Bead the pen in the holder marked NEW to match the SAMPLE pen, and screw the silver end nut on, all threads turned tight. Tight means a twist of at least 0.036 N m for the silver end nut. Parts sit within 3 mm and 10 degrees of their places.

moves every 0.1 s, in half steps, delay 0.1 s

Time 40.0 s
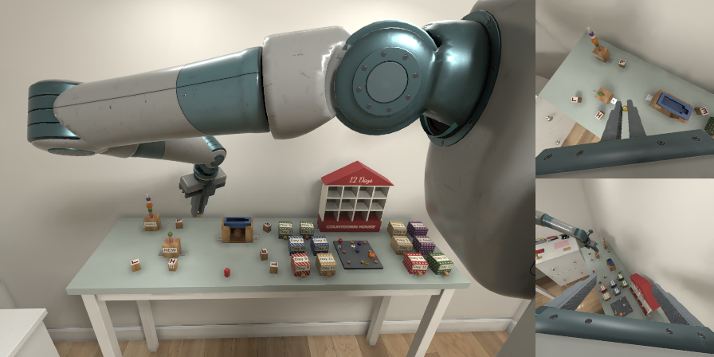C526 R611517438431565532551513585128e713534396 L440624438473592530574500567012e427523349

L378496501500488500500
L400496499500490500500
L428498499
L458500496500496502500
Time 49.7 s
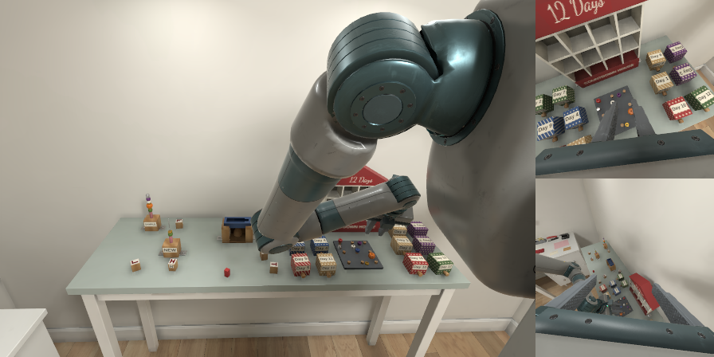C526 R612517438431565532551513585128e713534396 L598642436511584553598501479031e509598380

L506568496500502498500
L500544498
L498528498
hold
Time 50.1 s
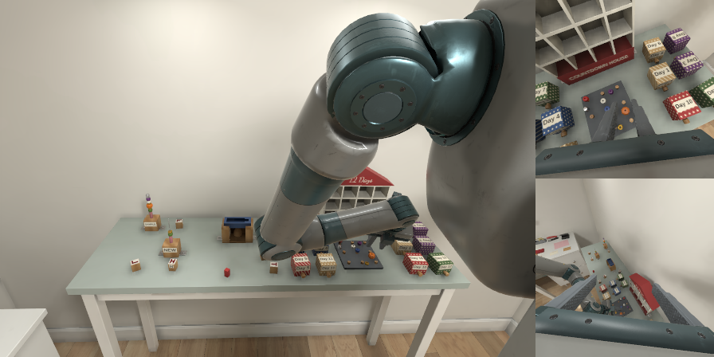C526 R612517438431565532551513585128e713534396 L599651436512584553598500478031e509599378

hold
L498500498
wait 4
L496500500
hold
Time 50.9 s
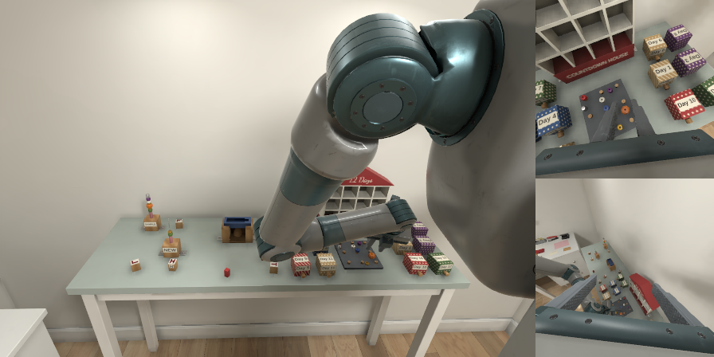C526 R612518438431565532551513585128e713534396 L599653436512584552598500478031e509599378

hold
hold
L498510498
L496522498
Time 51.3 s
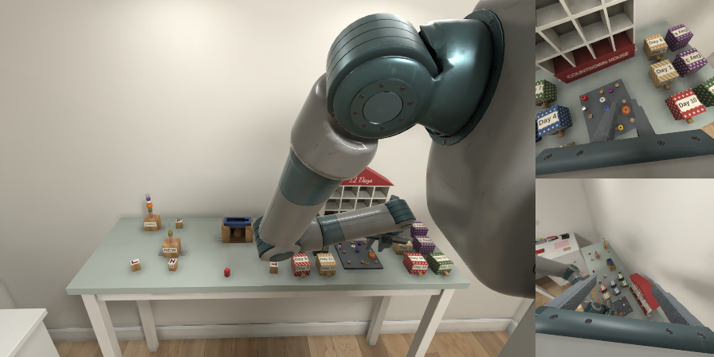C526 R612517438431565532551513585128e713534396 L598654436512584552598500478031e509599377

L496532498
L496532500e502506488
L498526500
L498522498
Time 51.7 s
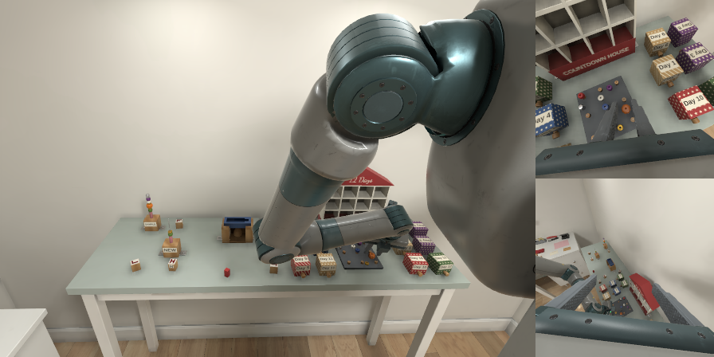C526 R612517438431565532551513585128e713534396 L598659436512584552598500478031e509600376

hold
L500506498
hold
L498500498500500500497
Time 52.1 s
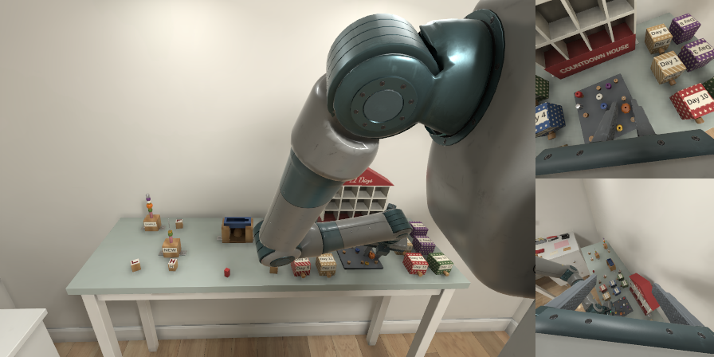C526 R612517438431565532551513585128e713534396 L598661437512584552598500478031e509601375

L498498498500500500496
L498498498500500500497
hold
L498498498500500500497
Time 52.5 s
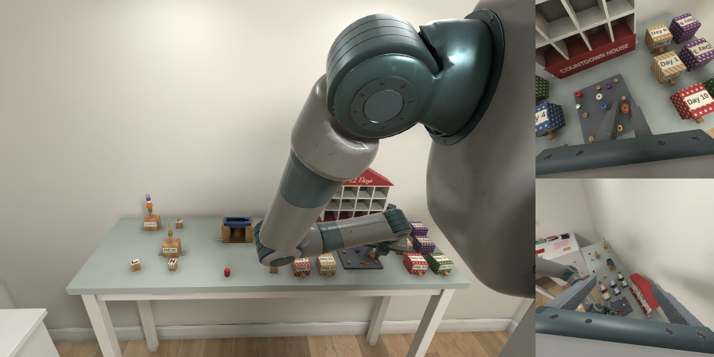C526 R612518438431565532551513585128e713534396 L598661436512584552598500478025e509601375

hold
L498498498500500500497
hold
hold
L500498500
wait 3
L498472498
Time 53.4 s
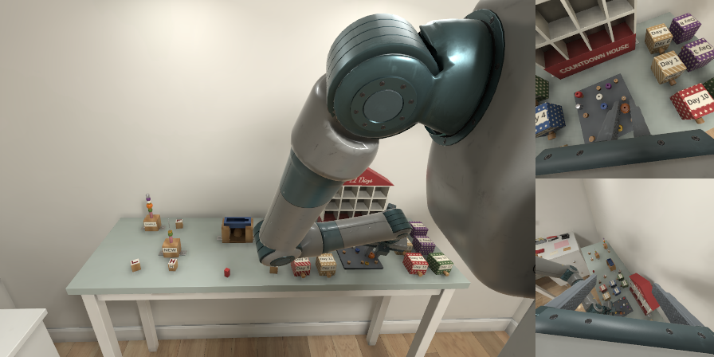C526 R612518438431565532551513585128e713534396 L598661437512584552598500478022e509601375

L498442498
L498404498
L496380498
L486368498500498500500e496480534
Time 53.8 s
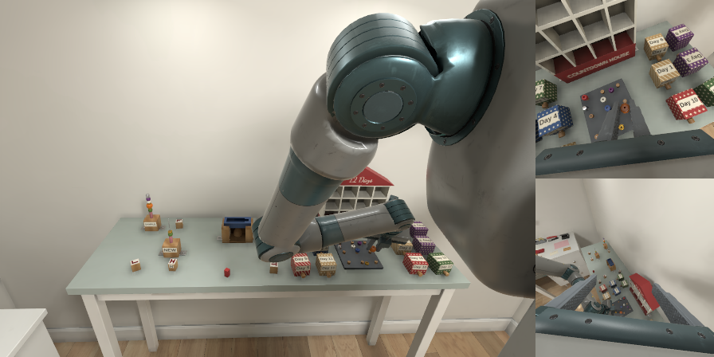C526 R612517438431565532551513585128e713534396 L598648437512584552598500478022e508599379

L472370498500496500500
L444384498500490500500
L416402501500486500500
L386430503500480500500
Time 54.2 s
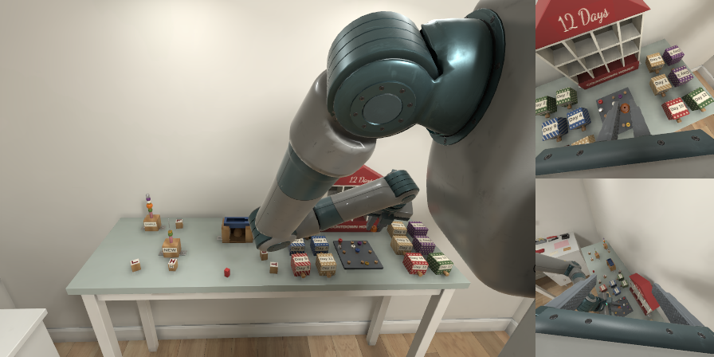C526 R612518438431565532551513585128e713534396 L588626437510584553599499483022e504595383

L370456503500478500500e414478485
L360480501500476502500e404478469
L358492501500476502500e400476461
L358498501500476502500e396470459
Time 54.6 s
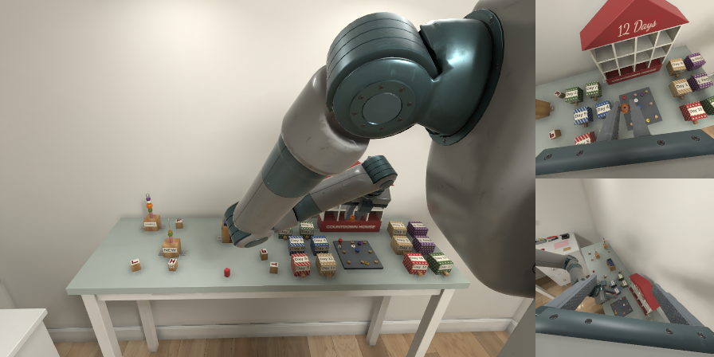C526 R612517438431565532551513585128e713534396 L568623437503584554600499495022e488591379

L358498503500476500500e396464457
L360498501500476500500
L360500501500476500500
L360500501500476502500
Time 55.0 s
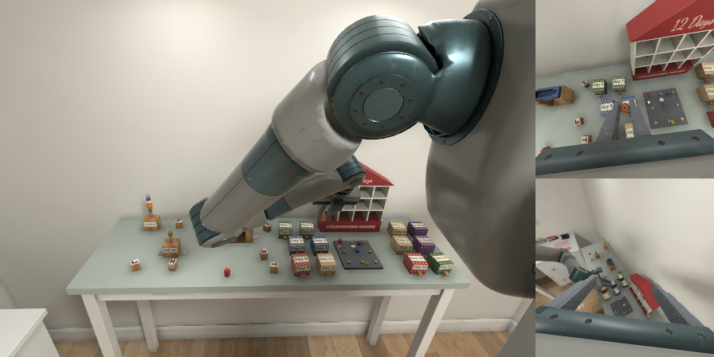C526 R612517438431565532551513585128e713534396 L545623438496584553600499508022e470584371

L358500501500476502500
L358498499500476502500
L360498499502478500500e412430449
L360498501502478500500e418426449
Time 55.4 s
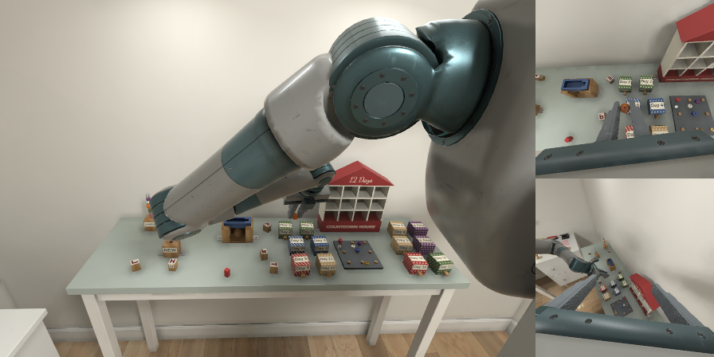C526 R611517438431565532551513585128e713534396 L521623438489584552598500522022e454573363

L360500501500478500500
L360498501500476502500
L360498499500476502500
L360498499500476502500
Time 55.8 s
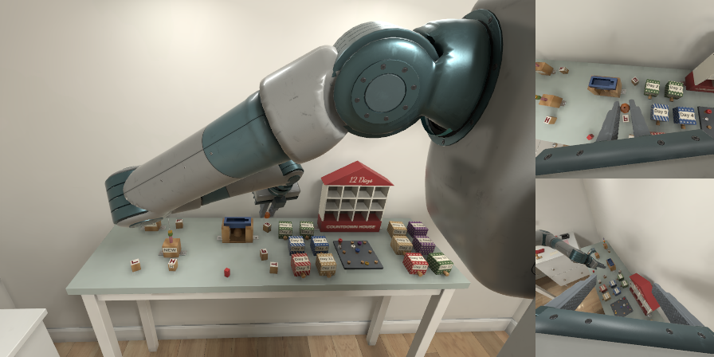C526 R611517438431565532551513585128e713534396 L497623438482584550594500535022e441559355

L360498499500476500500
L362498499500476500500
L362498499500476500500
L362496499500478502500
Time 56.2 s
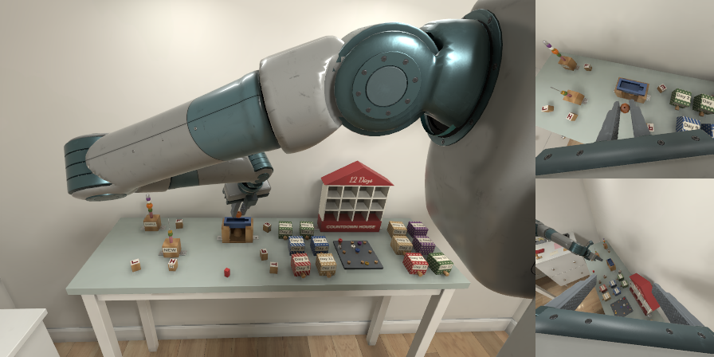C526 R611517438431565532551513585128e713534396 L474624439475585547588500547022e432542350

L362496499500478502500
L362496499500478502500
L362498499500476500500
L360496499500476500500
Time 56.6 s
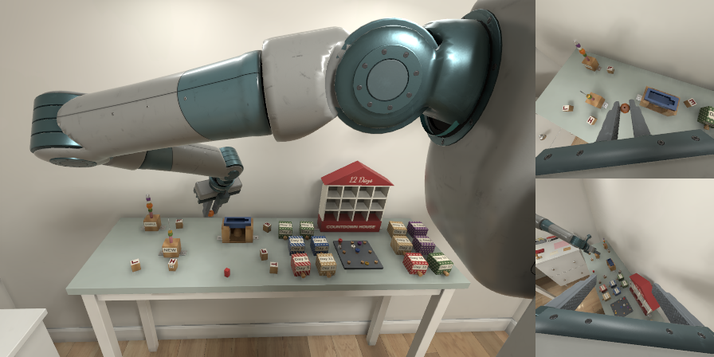C526 R611517438431565532551513585128e713534396 L450624439469585543581500558022e427527348

L362496499502476500500
L370496497500478500500
L382496497500480500500
L408496497500484502500
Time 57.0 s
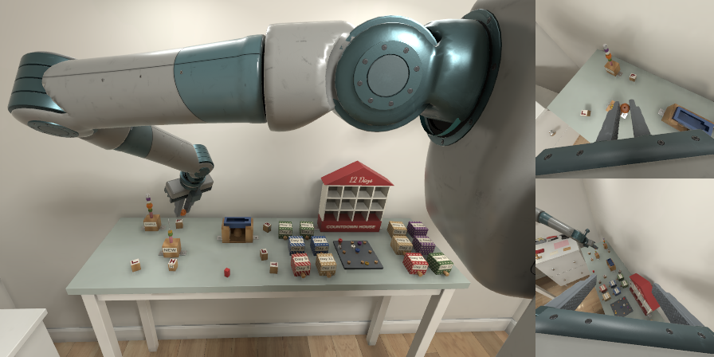C526 R611517438431565532551513585128e713534396 L426624439463585539572499569022e426516349

L436498496500488502500
L466502496
L484506496
hold
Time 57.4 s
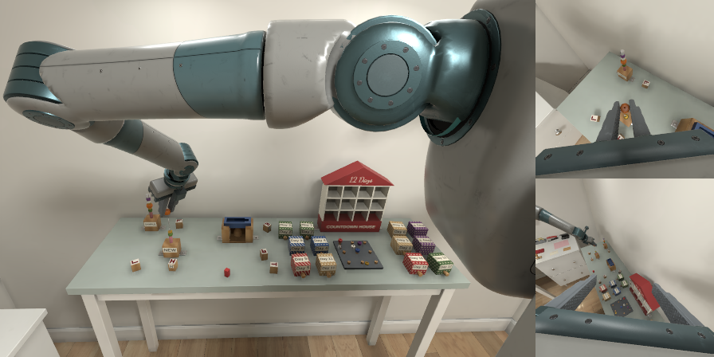C526 R611517438431565532551513585128e713534396 L419625439461585537569500572022e426515349

hold
L502498498
hold
hold
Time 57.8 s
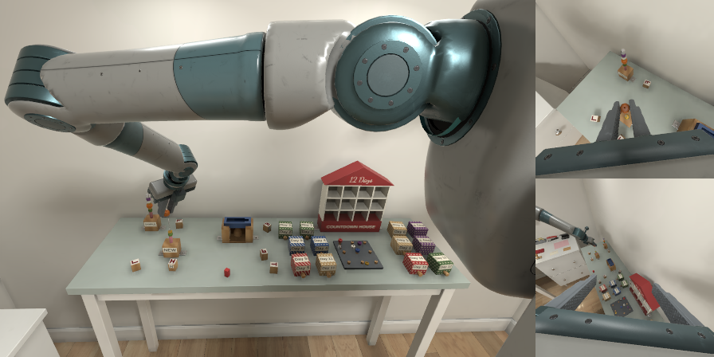C526 R611517438431565532551513585128e713534396 L419625439461584537569500572022e426516349

hold
hold
hold
L504494496
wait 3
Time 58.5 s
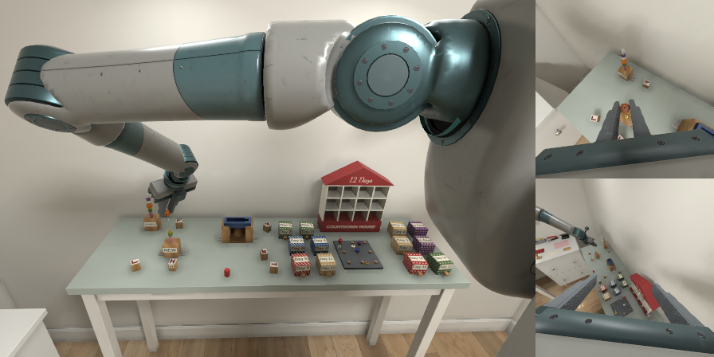C526 R611517438431565532551513585128e713534396 L419625439461584537569500572022e426516349

L502498496500500500496
L504498494500500500509
L506498490
L510498488
L510498486
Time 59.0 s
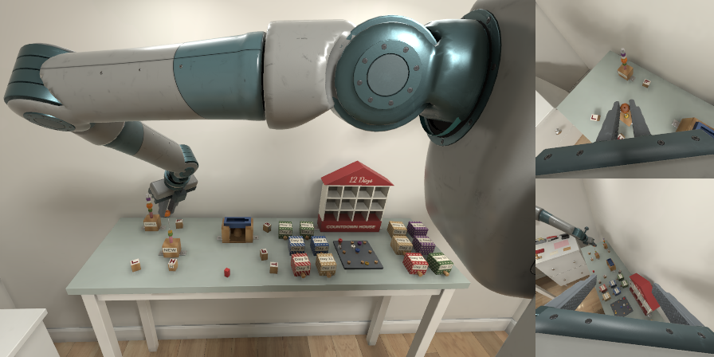C526 R611517438431565532551513585128e713534396 L420625438461584537569500572022e426515349

L510500484
L510500486
L508502488
L506502492
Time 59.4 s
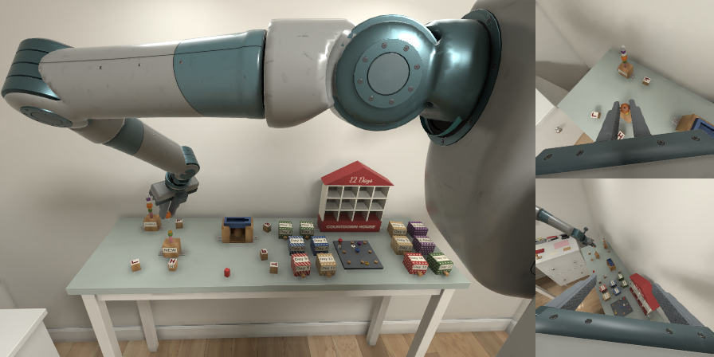C526 R611517438431565532551513585128e713534396 L421626436461584537569500572022e426514349

L502504496
L502504498
L502504498
L502504498
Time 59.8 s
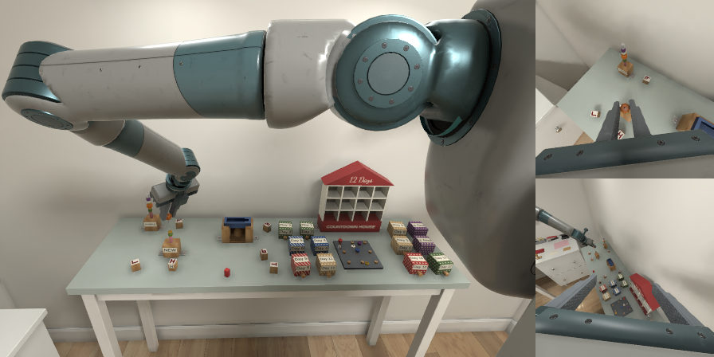C526 R611517438431565532551513585128e713534396 L422627436461585537569500572022e426515349

L502506496
L500508498
L502510496
L502512498
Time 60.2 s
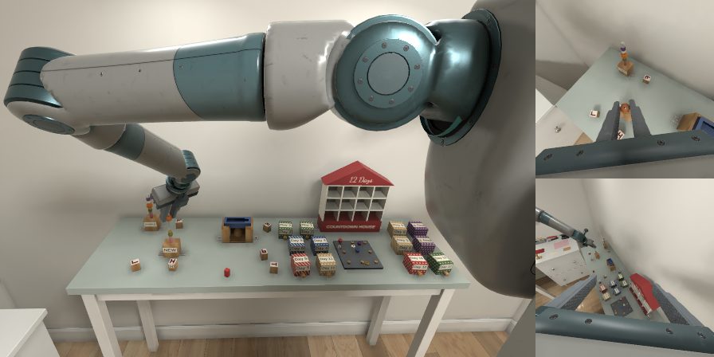C526 R611517438431565532551513585128e713534396 L421629436461585537569500572022e426517348

L502512498
L502512498
L502510498
L502510496
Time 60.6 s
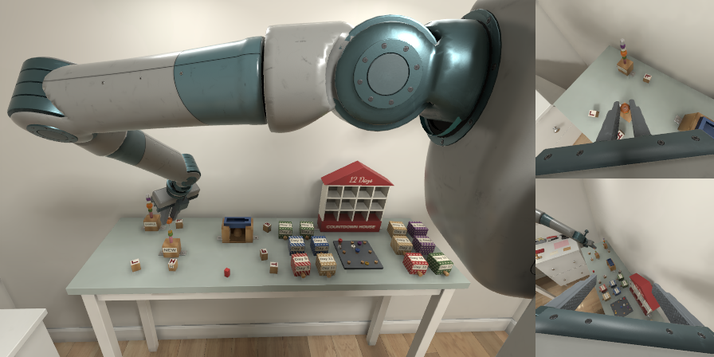C526 R611517438431565532551513585128e713534396 L421631436461585537569500572022e426520348

L502512496
L502512496
L500512498
L500510498e502522490
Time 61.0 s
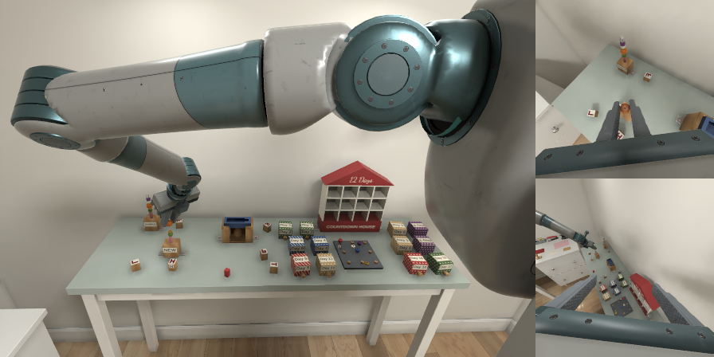C526 R611517438431565532551513585128e713534396 L421634436461584537569500572022e426523348

L502510498
L502512496
L502512498502500500500
L500512496
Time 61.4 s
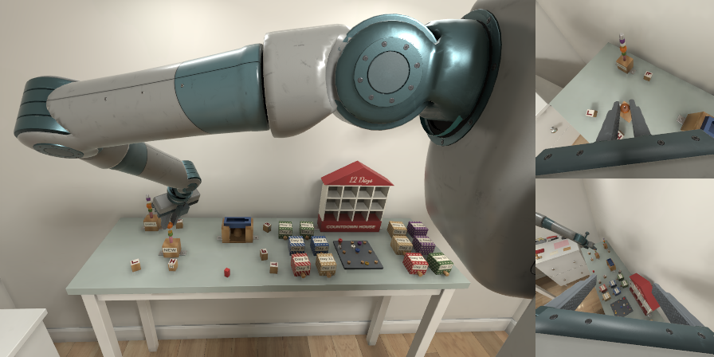C526 R611517438431565532551513585128e713534396 L421636436461584537569500572022e427526347

L502510498
L502510496
L502510498
L502508496
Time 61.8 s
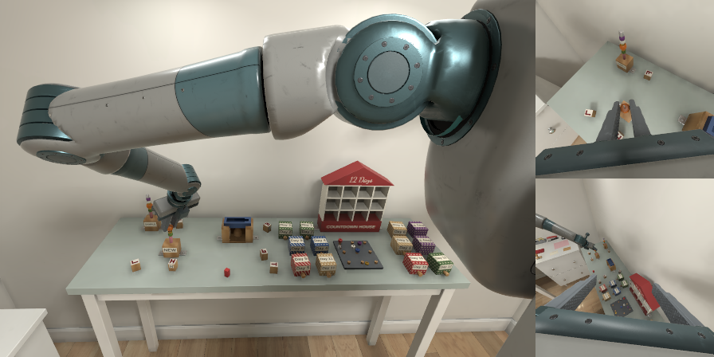C526 R611517438431565532551513585128e713534396 L421638436461584537569500572022e427528346

L502504498
hold
hold
hold
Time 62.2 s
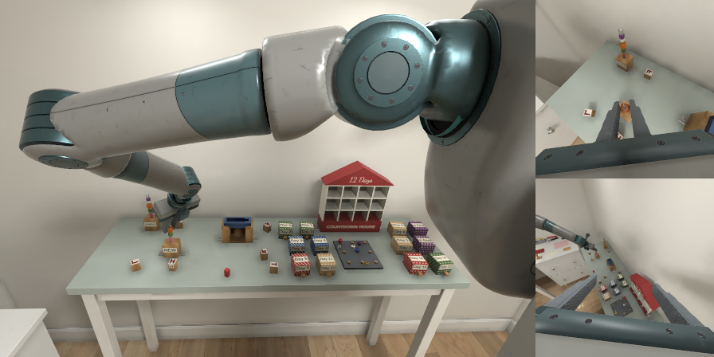C526 R611517438431565532551513585128e713534396 L421639436461584537569500572022e427529346

L502496498500500500511
hold
hold
hold
L506486492
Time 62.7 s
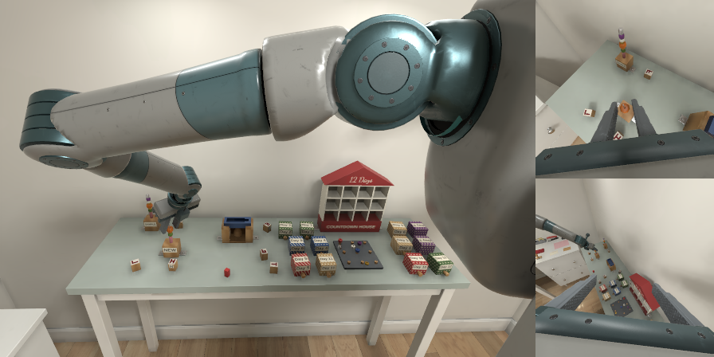C526 R611517438431565532551513585128e713534396 L421639436462584537569500572033e428529346

L516464482
L528442472
L542424466500502500500
L564428468496510500497
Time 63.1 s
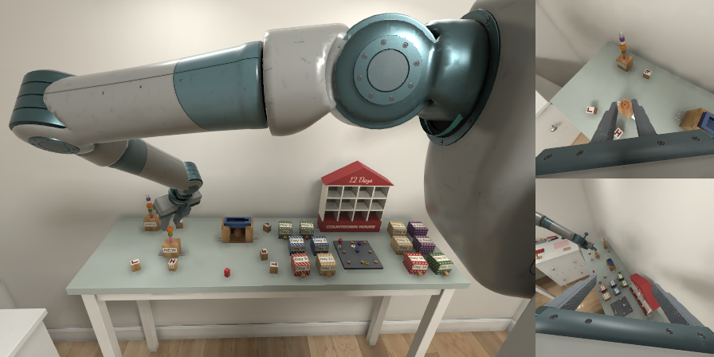C526 R611517438431565532551513585128e713534396 L425632432461584538569499572033e426519347

L590444473494522500500
L614466483490532502497
L628484491490540502497
L636496497488544502497
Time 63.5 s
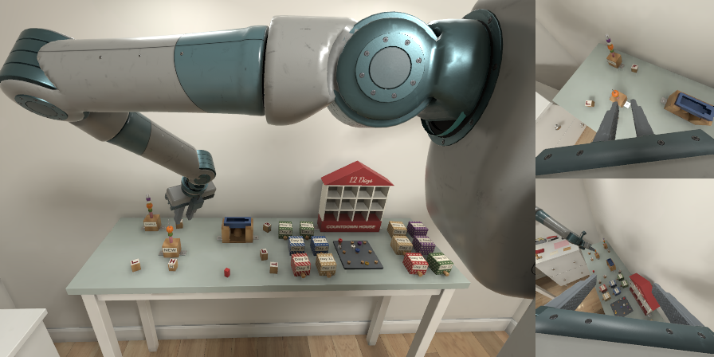C526 R611518438431565532551513585128e713534396 L444625429468586540581504558025e426513349

L638500497488546502497
L640502499488546502497
L642500497488546502500
L640502497488546502500
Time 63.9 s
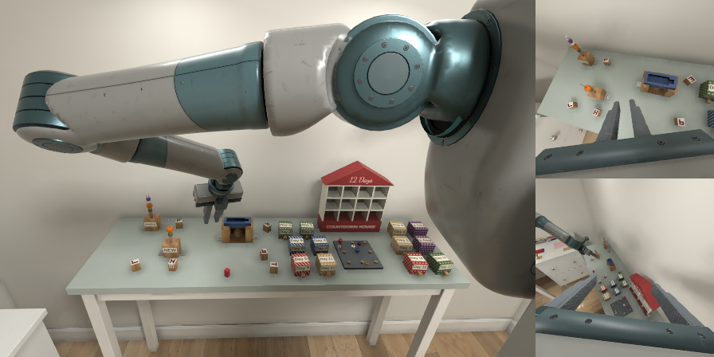C526 R611517438431565532551513585128e713534396 L465625429476588541593508537022e427528347

L640500499488546502500
L640502499488546502500
L640502497488548500500
L640502497488548500500
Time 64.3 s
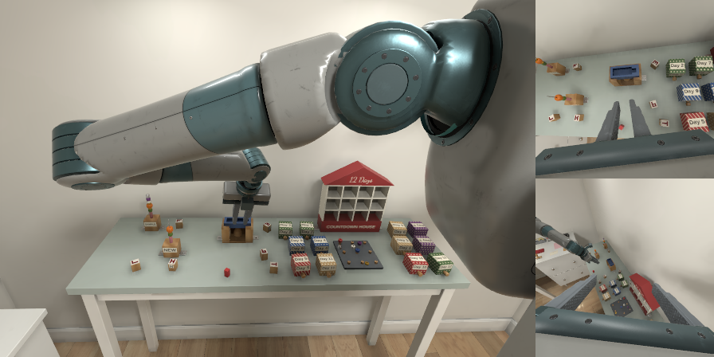C526 R611517438431565532551513585128e713534396 L488626430486591539599511510022e433545351

L638500497488546502500e556596546
L640500495488546502500e566596553
L640500495488546502500
L640502495488546502500
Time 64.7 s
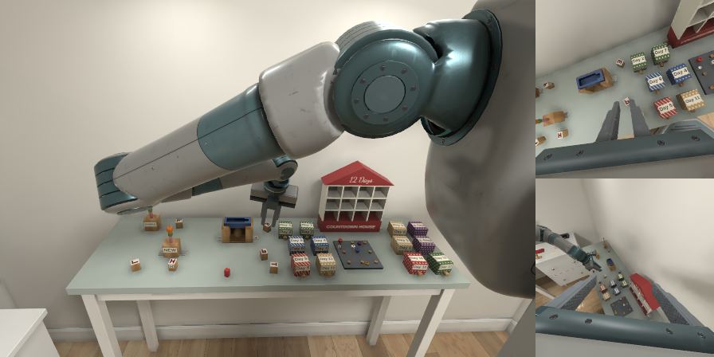C526 R611517438431565532551513585128e713534396 L514626429496594535597512479022e443560359

L640502495488546502500
L638502495488546502500
L638500495488546502500e591562573
L638500495488546500500
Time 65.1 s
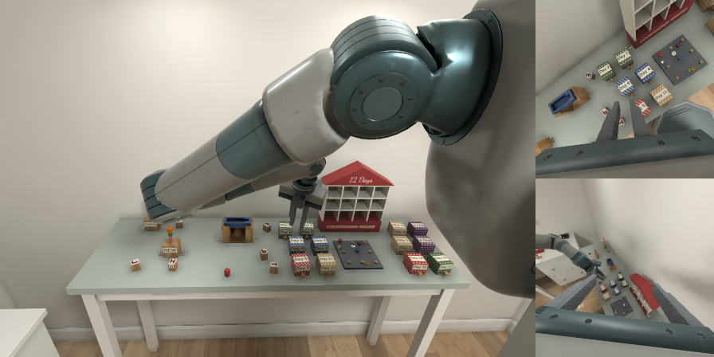C526 R611518439431565532551513585128e713534396 L537627429503596528588511453022e457571372

L638500493488546500500
L638500493488546500500e597526587
L636502493488546502500e595506597
L636502493488546502500e593486607
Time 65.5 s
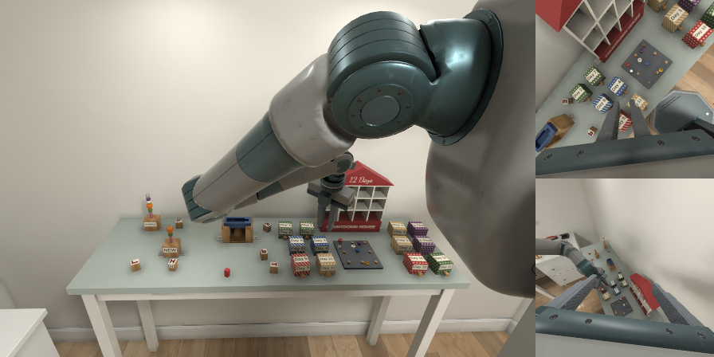C526 R611518438431565532551513585128e713534396 L557627428508597521574508434022e473577385

L634504493488546502500e599480603
L632514493488546502500e599474597
L626530493488544502500e603486577
L612550495490538500500
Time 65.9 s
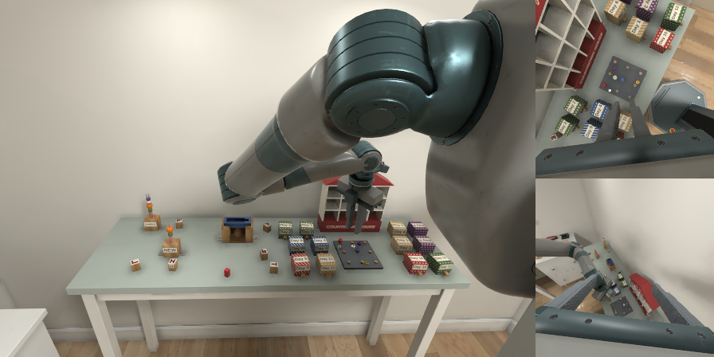C526 R612518439431565532551513585128e713534396 L579630428511599512554504416022e490574402

L590570493492532500500
L564586494494522500500e560516510
L542594496496516500500e540508508
L522588498e524508502
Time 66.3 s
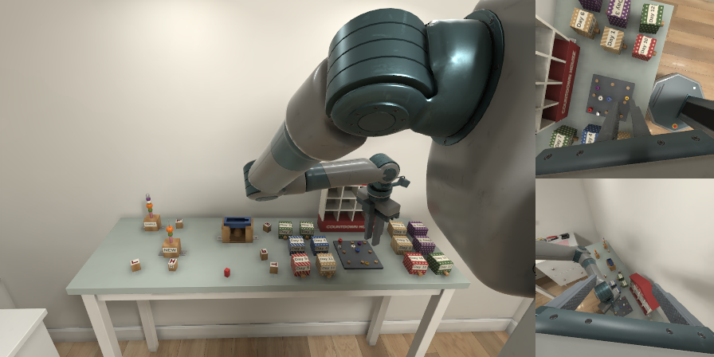C526 R612517438431565532551513585128e713534396 L593643427511599505540500408022e502576405

L510570498500504498500e512504502
L502548498e504498504
L500530498e500490510
L498516500e500488510
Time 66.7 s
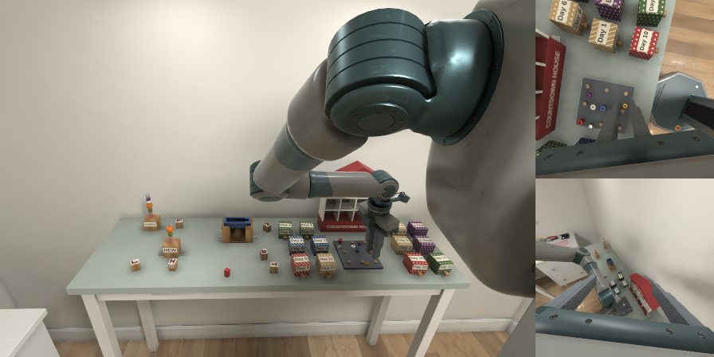C526 R612518438431565532551513585128e713534396 L594653427512599505538500408022e504576406

hold
hold
hold
hold
hold
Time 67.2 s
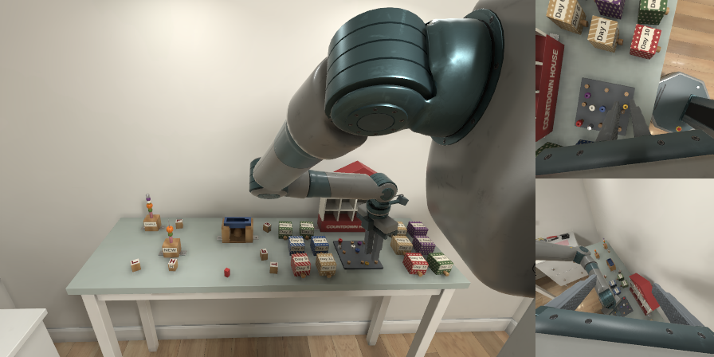C526 R612518438431565532551513585128e713534396 L594654427512599505539500408022e503575407

L498498498
hold
L496500498
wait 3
L498510498
L498522498
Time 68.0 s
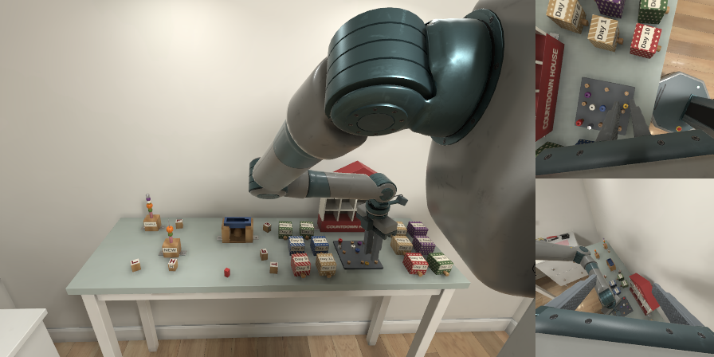C526 R612517438431565532551513585128e713534396 L594655427512599505539500408022e503575407

L498530498
L498530498
L498526498
L498522496
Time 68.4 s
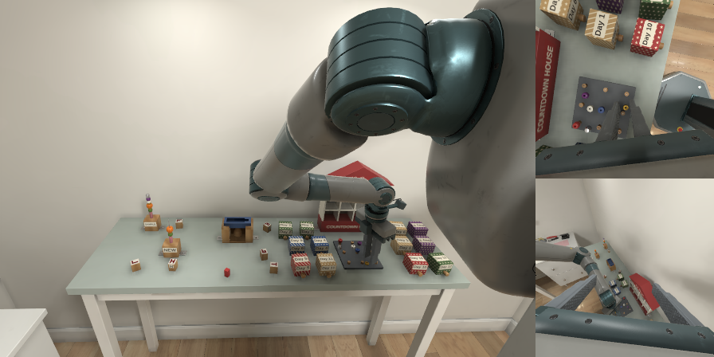C526 R612518438431565532551513585128e713534396 L593660427512599505539500408022e504577405

L500514498
hold
hold
L498498498500500500497
